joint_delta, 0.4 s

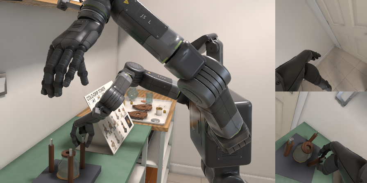R joints 116 6 -103 89 69 -87 101, 552 31 133, 3 -2 -100, 95 -30 4, 24, tips 14 27 124, 24 66 126, 7 65 125, -10 41 59, -22 41 53. L joints 151 40 -111 50 75 -108 54, 519 483 466, 0 0 -100, -47 -88 0, 96, tips 15 12 123, 21 -106 124, 4 -106 125, -13 -107 122, -28 -104 102. Torso joints 199. Base. Camera 404 1067 597, -5 -97 -23, -100 4 6

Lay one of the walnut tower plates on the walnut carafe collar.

R507500508496507494492502t500499500i500501500m500501500r500500505l500499506 B500500500
